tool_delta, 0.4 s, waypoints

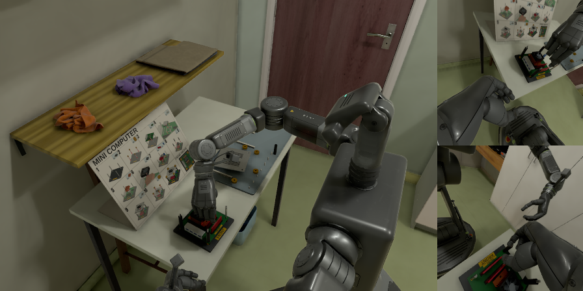R -17 873 697, 14 99 -5, -7 -4 -100, 9, tips 15 30 124, 15 64 125, 7 44 74, -10 40 66, -22 39 60. L -60 896 488, 69 62 37, 68 -37 -63, 20, tips 15 -29 124, 21 -64 125, 4 -64 125, -12 -65 122, -27 -67 109. Base. Camera 990, 0 64 77, 100 0 0

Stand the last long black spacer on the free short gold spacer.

R570369494499500509502t500498500i499502500m500500500r500500500l500500500 L501500500500500500499t500500500i500500501m500500500r500499500l500500500 B500500500
